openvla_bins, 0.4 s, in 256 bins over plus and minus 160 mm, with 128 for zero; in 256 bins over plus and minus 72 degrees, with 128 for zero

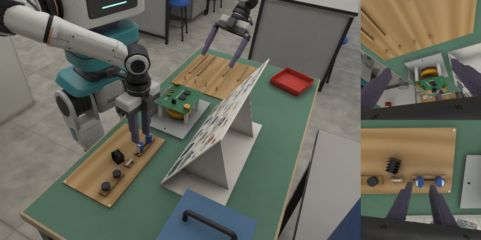R -121 46 875, -5 76 65, 60 -50 63, 36. L 151 -253 1165, -46 88 12, 75 46 -48, 128. Base. Camera 686, 5 -76 -65

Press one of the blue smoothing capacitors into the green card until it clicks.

125 138 134 128 128 128 72 128 128 128 128 128 128 255 128 128 128
